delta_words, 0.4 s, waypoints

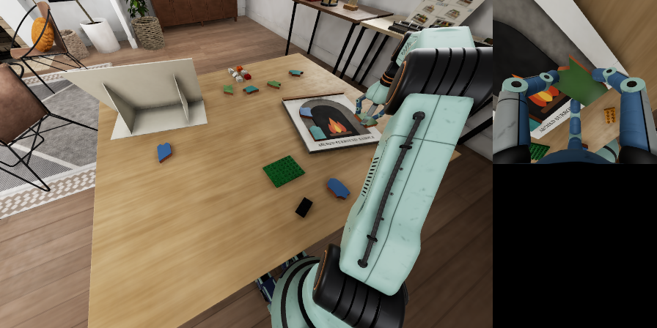R 494 443 556, 6 100 4, 44 1 -90, 54, tips 0 -33 146, 32 18 147, -29 18 146. Base. Head -26 54. Camera 522, 0 81 58, 100 0 0

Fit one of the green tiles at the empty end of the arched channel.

R right 8 down 27 away 6 tipnear 2 cw 3 tipleft 3 close 14t500511497i482490494m514495496 B500500500
